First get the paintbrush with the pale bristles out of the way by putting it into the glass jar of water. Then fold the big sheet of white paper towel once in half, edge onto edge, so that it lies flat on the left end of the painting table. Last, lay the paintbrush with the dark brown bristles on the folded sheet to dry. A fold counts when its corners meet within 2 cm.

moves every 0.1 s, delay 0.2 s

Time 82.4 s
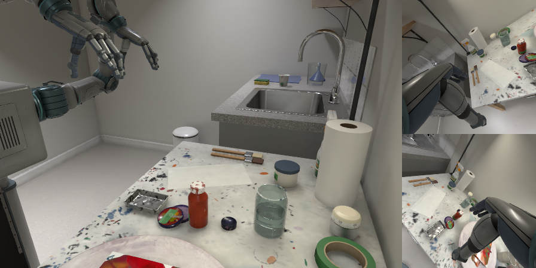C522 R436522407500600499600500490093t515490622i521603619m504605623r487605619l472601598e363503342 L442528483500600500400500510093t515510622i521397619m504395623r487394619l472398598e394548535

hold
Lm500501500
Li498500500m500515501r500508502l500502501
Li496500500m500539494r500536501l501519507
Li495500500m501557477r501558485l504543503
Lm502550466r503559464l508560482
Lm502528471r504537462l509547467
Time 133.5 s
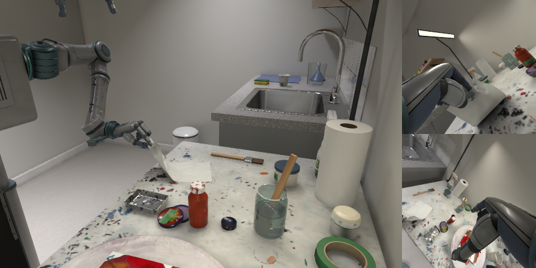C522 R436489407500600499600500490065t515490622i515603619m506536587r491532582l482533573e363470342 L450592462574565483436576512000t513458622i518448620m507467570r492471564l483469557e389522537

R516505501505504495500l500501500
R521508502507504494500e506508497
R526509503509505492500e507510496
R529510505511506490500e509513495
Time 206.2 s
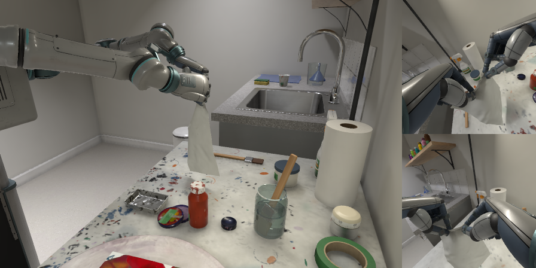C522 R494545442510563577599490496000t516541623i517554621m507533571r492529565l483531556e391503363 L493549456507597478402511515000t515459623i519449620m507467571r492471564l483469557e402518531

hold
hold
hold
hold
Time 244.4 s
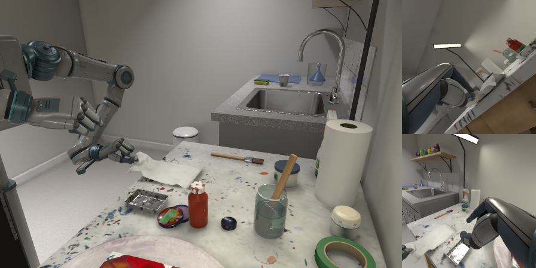C522 R430552398526573563596471494009t515528622i515567623m506537587r491532578l481532571e343477321 L434610468586551496451585516000t513460623i518449620m507467571r492471564l483469557e414542520

R516516517494499496500
R523524524491498493500
R528529529490498492500
R530531532489498491500
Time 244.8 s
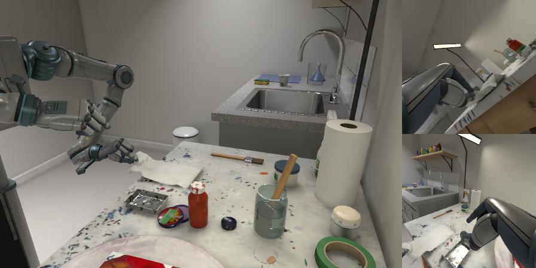C522 R434555402528575560595468497009t515528622i515567623m506537587r491532578l481532571e351476325 L434610468586551496451585516000t513460623i518449620m507467571r492471564l483469557e414542520

R530532533488498491500
R529532533488498491500
R529532532488499491500
R530532531488499490500e532527545
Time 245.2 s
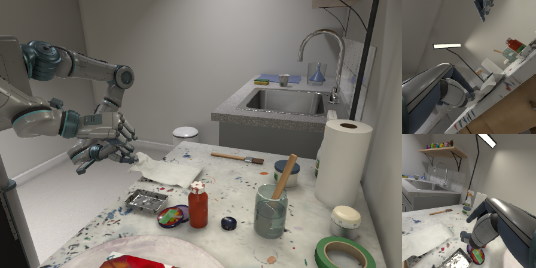C522 R447569414535580548590457506009t515528622i515567623m506537587r491532578l481532571e373480343 L434610468586551496450585516000t513460623i518449620m507467571r492471564l483469557e414542520

R530533532488498490500e528539532
R530533531488498491500e524548521
R529532528489499491500e519552515
R528532526490499491500e514555513
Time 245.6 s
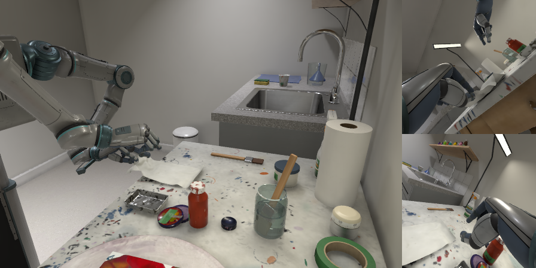C522 R460583428545582535583447518009t515528622i515567623m506537587r491532578l481532571e387492361 L434610468586551496450585516000t513460623i518449620m507467571r492471564l483469557e414542520

R523533520492499494500e509555509
R517531513495499496500e503550504 Le500500500
R512529506497500498500e500544501
R509526501e498539500
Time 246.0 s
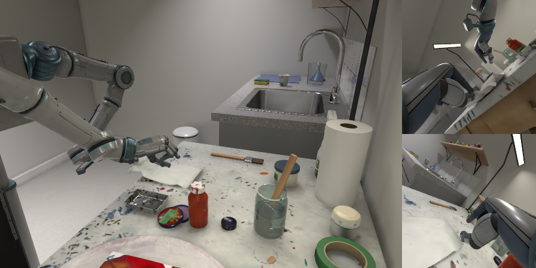C522 R472597440554581524576441528009t515528622i515567623m506537587r491532578l481532571e393515367 L434610468586551496450585516000t513460623i518449620m507467571r492471564l483469557e414542520

R506520499e497528499
R503512499e497517498
R501506500
hold
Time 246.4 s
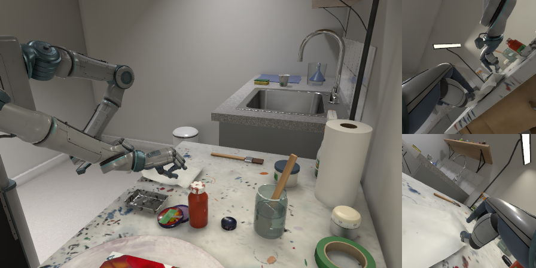C522 R476609442555580523574440530009t515528622i515567623m506537587r491532578l481532571e392533367 L434610468586551496450585516000t513460623i518449620m507467571r492471564l483469557e414542520

hold
hold
R501501499
R501503499e498506497
R500506500e497511497 Le498500502
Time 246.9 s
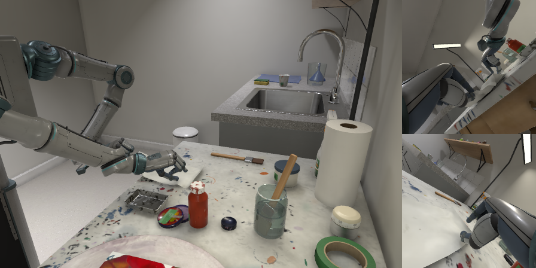C522 R477609442555580523574440530009t515528622i515567623m506537587r491532578l481532571e392534367 L434610468586551496451585516000t513460623i518449620m507467571r492471564l483469557e414542520

R500506500e497512497
R499506500e497510497
R500506500e497510498
R500504500e498508499
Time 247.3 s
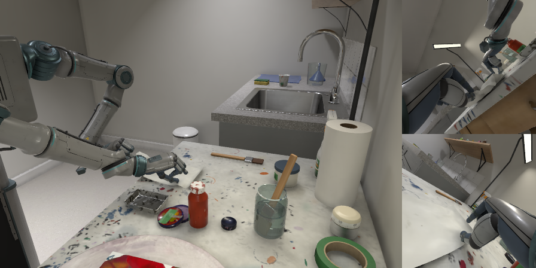C522 R477611442555580523574440530009t515528622i515567623m506537587r491532578l481532571e391537366 L434610468586551496451585516000t513460623i518449620m507467571r492471564l483469557e414542520

R500503499
R501499500
hold
Rt500497501
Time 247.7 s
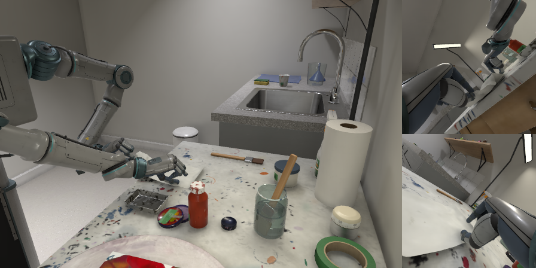C522 R477613442555580523574440530007t515530621i515567623m506537587r491532578l481532571e391540366 L434610468586551496451585516000t513460623i518449620m507467571r492471564l483469557e414542520

Rt500499500
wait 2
Rt500499501
hold
R499500500
R500500499
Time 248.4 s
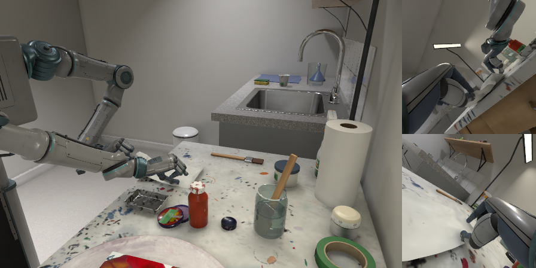C522 R477612442555580523574440530008t515529622i515567623m506537587r491532578l481532571e391540366 L434610468586551496450585516000t513460623i518449620m507467571r492471564l483469557e414542520

R503499498t500498500
R506499498t499498500
R508499497
R509500496t500501500
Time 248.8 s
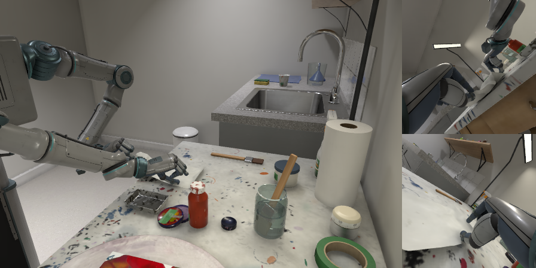C522 R478612442555580523574440530009t515528622i515567623m506537587r491532578l481532571e391540365 L434610468586551496451585516000t513460623i518449620m507467571r492471564l483469557e414542520

R510500496
R510500496
R510500496
R510500496
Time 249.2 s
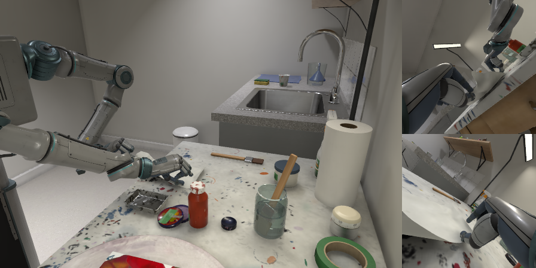C522 R482612440555580523574440530009t515528622i515567623m506537587r491532578l481532571e391540366 L434610468586551496450585516000t513459623i518449620m507467571r492471564l483469557e414542520

R510500496
R510500496
R510500496
R510500496
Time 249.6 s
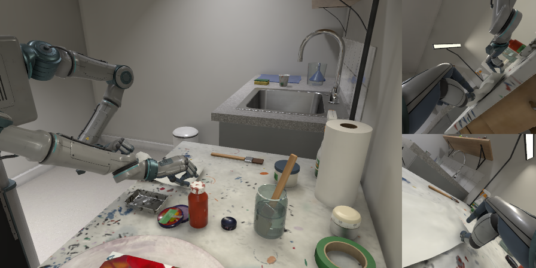C522 R486612438555580523574440530009t515528622i515567623m506537587r491532578l481532571e390542368 L434610468586551496450585516000t513459623i518449620m507467571r492471564l483469557e414542520

R510499496
R509498496
R509496496
R508493495
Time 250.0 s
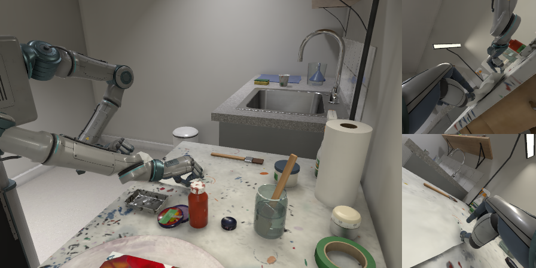C522 R491612437555580523574440530009t515528622i515567623m506537587r491532578l481532571e390543370 L434610468586551496450585516000t513459623i518449620m507467571r492471564l483469557e414542520

R504489494
R501485492
R498483491
R497484491
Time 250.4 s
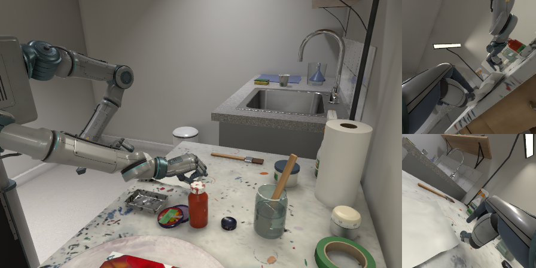C522 R493608434555580523574440530009t515528622i515567623m506537587r491532578l481532571e390542370 L434610468586551496450585516000t513459623i518449620m507467571r492471564l483469557e414542520

R497489494
R498494496
hold
hold
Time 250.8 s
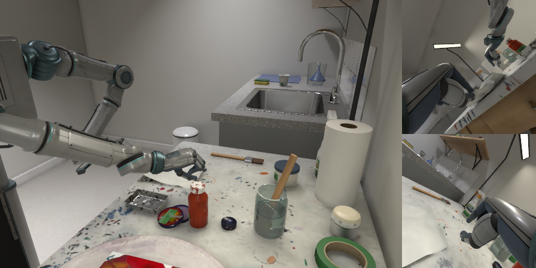C522 R492602431555580523574440530009t515528622i515567623m506537587r491532578l481532571e392535364 L434610468586551496451585516000t513459623i518449620m507467571r492471564l483469557e414542520

R500500500
hold
R499498500
R496494499e500496493
R490487497
R482477494
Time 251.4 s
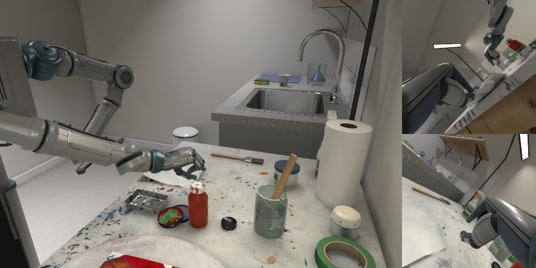C522 R491601431555580523574440530009t515528622i515567623m506537587r491532578l481532571e392534363 L434610468586551496450585516000t513459623i518449620m507467571r492471564l483469557e414542520

R474471491 L500499500
R468468487499501501500 L500497500501500500500
R465468483499501502500 L502493499503501500500
R463471480499501502500e485461471 L504487498505502500500e494485510
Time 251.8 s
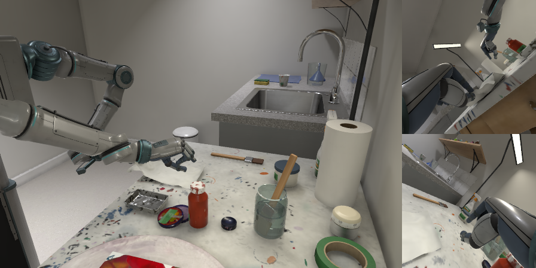C522 R482591427555580522574440530009t515528622i515567623m506537587r491532578l481532571e391523355 L434610468586551496451585516000t513459623i518449620m507467571r492471564l483469557e414542520

R461473478499501503500e481464471 L506482498506502501500
R460473478499501503500 L507480498506502501500
R461474477499502503500 L509480496505501501500
R461474477499502503500 L511481495503501501500
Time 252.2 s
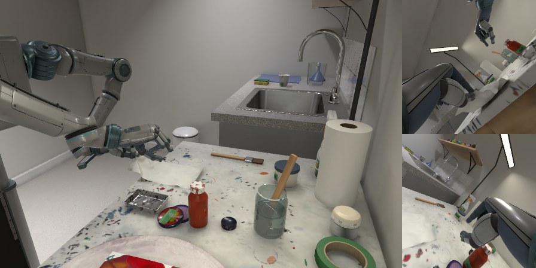C522 R464577417553582520577443529009t515528622i515567623m506537587r491532578l481532571e382502340 L437602467586552498450583525000t513459623i518449620m507467571r492471564l483469557e410533526

R461474477499502503500 L513482495501501501500
R461474476499502503500 L513483495500500502500
R462475477499501503500e460473479 L511486496
R464477479499501503500e459477481 L507490498
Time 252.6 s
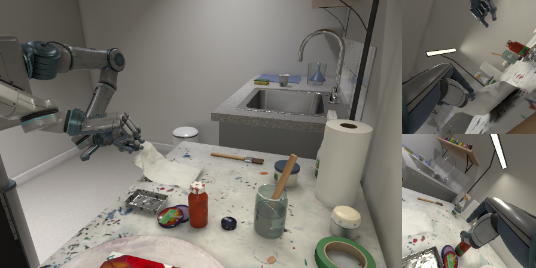C522 R449567408551584517580446527009t515528622i515567623m506537587r491532578l481532571e373490333 L442595465585553499449581528000t512459623i518449620m507467571r492471564l483469557e404528530

R470480482 L504494499501501500500
R480486488499501502500
R488492493 L501500500500500500500
R496497497
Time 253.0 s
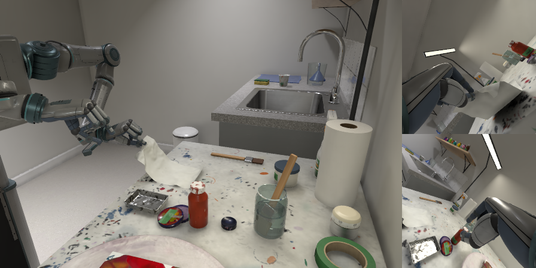C522 R434558399549586515582449526009t515528622i515567623m506537587r491532578l481532571e356480325 L444591464584554500448580529000t512459623i518449620m507467571r492471564l483469557e399524533

hold
hold
R500500500
L500499500
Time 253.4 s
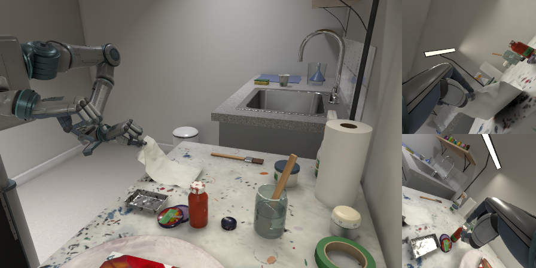C522 R432557398548587515583450526009t515528622i515567623m506537587r491532578l481532571e351478324 L445592464584554500448581529000t512459623i518449620m507467571r492471564l483469557e399524533

L502498499
L506496497499500499500
L512492496499500498500
L516490495499500498500
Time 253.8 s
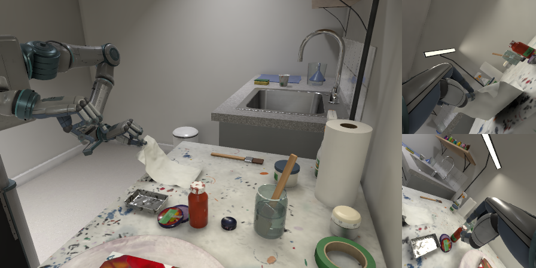C522 R432557398548587515583450526009t515528622i515567623m506537587r491532578l481532571e351478324 L445591464584554500448581528000t512459623i518449620m507467571r492471564l483469557e399524533

L519490493
L521491492501500501500
L523493492502500504500
L524496491503500508500
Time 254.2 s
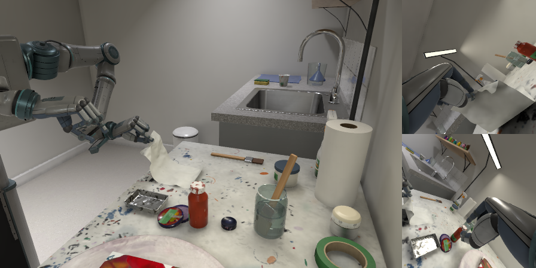C522 R432557398548587515583450526009t515528622i515567623m506537587r491532578l481532571e351478324 L453587461585552499450582528000t512459623i518449620m507467571r492471564l483469557e399523533

L524498491505500512500
L524500491506500516500
L524501492507500521500
L522503492508500524500
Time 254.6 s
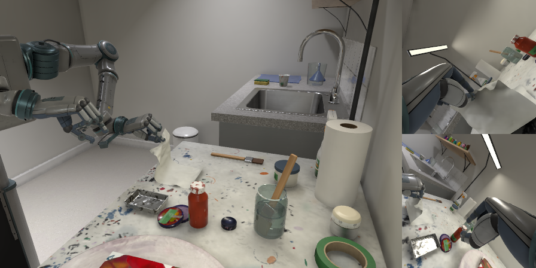C522 R432557398548587515583450526009t515528622i515567623m506537587r491532578l481532571e351478324 L464586457575566504436570533000t512459623i518449620m507467571r492471564l483469557e396522534

L519504493509500524500
L517505494509500525500
L515506494509499525500
L513506495508499524500
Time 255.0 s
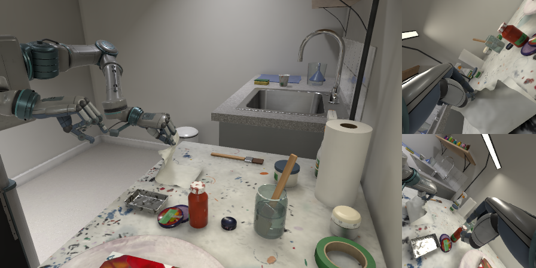C522 R432557398548587515583450526009t515528622i515567623m506537587r491532578l481532571e351478324 L472588455551585513419543540000t512459623i518449620m507467571r492471564l483469557e397521534

L511506495508500523500
L509505495507500520500
L506504497505500514500
L503502499502500508500
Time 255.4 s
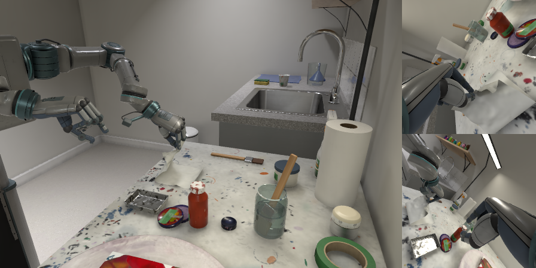C522 R432557398548587515583450526009t515528622i515567623m506537587r491532578l481532571e351478324 L476591452520595524410507543000t512459623i518449620m507467571r492471564l483469557e406522529

L501501500
L500500500500500501500
hold
hold
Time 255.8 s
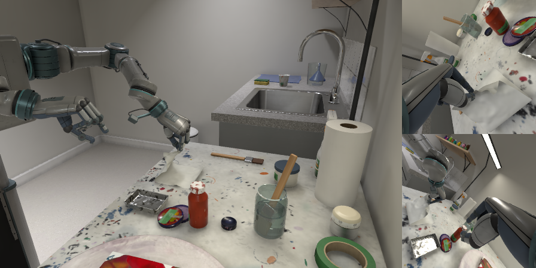C522 R432557398548587515583450526009t515528622i515567623m506537587r491532578l481532571e351478324 L477591452509596527410497543000t512459623i518449620m507467571r492471564l483469557e411523526

hold
L502503499502500503500
L505506498503500506500
L511512496505500512500
L516517495507500517500
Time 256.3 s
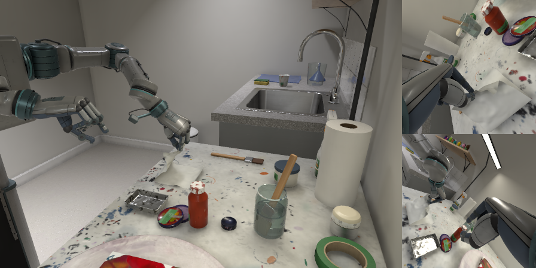C522 R432556398548587515583450526009t515528622i515567623m506537587r491532578l481532571e351478324 L477592452508596529410494543000t512459623i518449620m507467571r492471564l483469557e412523525

L518520494507500519500
L517522493507500519500
L512523493505500516500e528494465
Re500500501 L509522495504500512500e524480465
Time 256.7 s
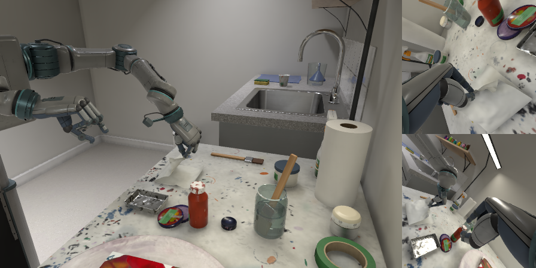C522 R432557398548587515583450526009t515528622i515567623m506537587r491532578l481532571e351478324 L483599450486592537414470541000t512459623i518449620m507467571r492471564l483469557e423524515

L509517498503500508500e518478468
L507515499502499505500e513485474
L504513500e507494485
L502511500500500501500
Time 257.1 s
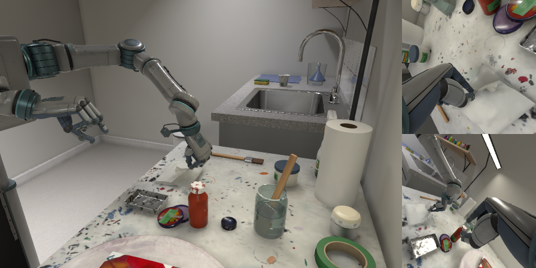C522 R432557398548587514583450526009t515528622i515567623m506537587r491532578l481532571e351478324 L487608448468584544422451539000t512459623i518449620m507467571r492471564l483469557e434518500

L500509500
L501504499
hold
hold
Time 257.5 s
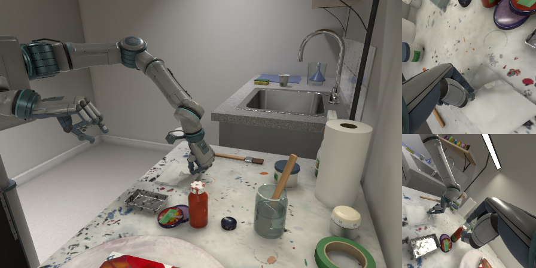C522 R432557398548587515583450526009t515528622i515567623m506537587r491532578l481532571e351477324 L488612448466583544423448538000t512459623i518449620m507467571r492471564l483469557e436517495

hold
hold
hold
hold
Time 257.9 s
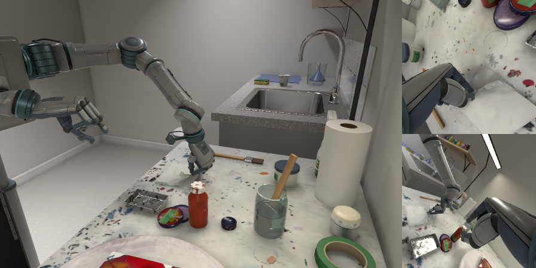C522 R432557398548587515583450526009t515528622i515567623m506537587r491532578l481532571e351477324 L488613448466583544423448538000t512459623i518449620m507467571r492471564l483469557e436517495

Lt504486495i501506498m500501500r499500500l501500502
Lt503495497i500499500m500500506r500499506l501500506
Lt503506498i499490502m500498512r500499506l500499511
Lt503509499i498487503m500497513r499498511l500499508
Lt502509499i498488502
Lt500505500i499495501m500498506l500499502
Lr500499502l500499505
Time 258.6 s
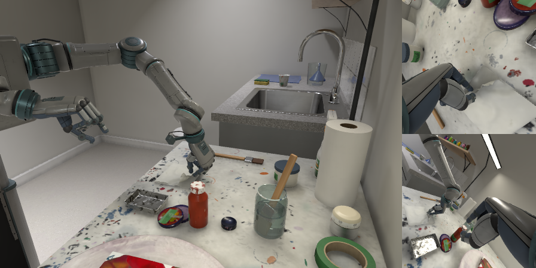C522 R432557398548587515583450526009t515528622i515567623m506537587r491532578l481532571e351477324 L488613448466583544423448538000t515463622i517441622m507465581r492470572l482469565e436517495

Li500501500
Ll500499502
L500499500l500500501
Ll500500501
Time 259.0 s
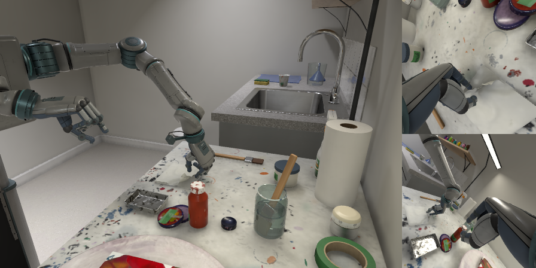C522 R432557398548587515583450526009t515528622i515567623m506537587r491532578l481532571e351477324 L488613448466583544423448538004t515469622i516436622m507463587r491468578l482468570e436517495

L500498500
L500497500
L501496500e501494497
L503495499e502488493
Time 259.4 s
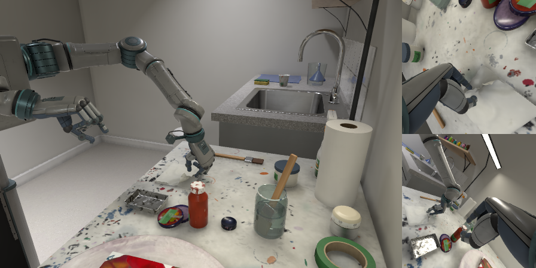C522 R432557398548587515583450526009t515528622i515567623m506537587r491532578l481532571e351477324 L488612448466583544423448538004t515469622i516436622m507463587r491468578l482468570e436517495

L505491497e503484489
L506487497499499499500e501484493
L505484499497498497500e497488504
L502481500494497495500
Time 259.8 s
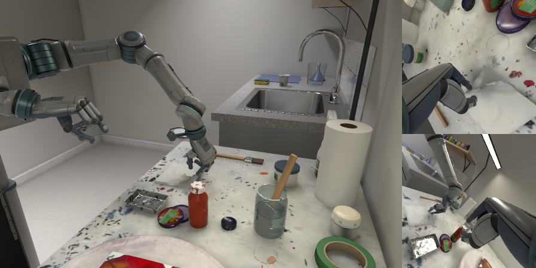C522 R432557398548587515583450526009t515528622i515567623m506537587r491532578l481532571e351477324 L490609447466583544423449538004t515469622i516436622m507463587r491468578l482468570e437513493

L497479501490496492500
L490480501488495490500
L482484501487494490500
L474491499488495491500
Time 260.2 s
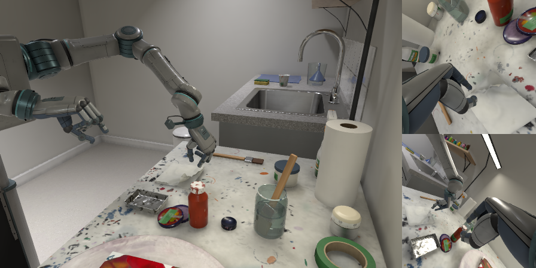C522 R432557398548587515583450526009t515528622i515567623m506537587r491532578l481532571e351477324 L490601447473591532416461539004t515469622i516436622m507463587r491468578l482468570e433508499

L468497498489496492500
L466500497490496493500
L467501497491496494500
L473501498493497495500
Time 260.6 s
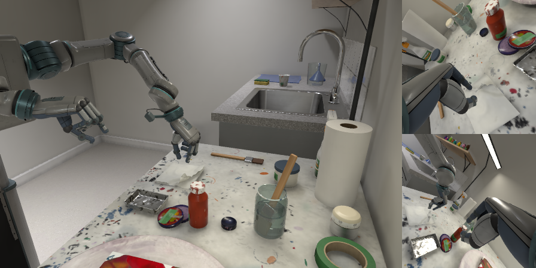C522 R432557398548587515583450526009t515528622i515567623m506537587r491532578l481532571e351477324 L477597446485598512409482537004t515469622i516436622m507463587r491468578l482468570e419515520

L483500499496498497500
L491500499498499499500
hold
L499501500500500500500
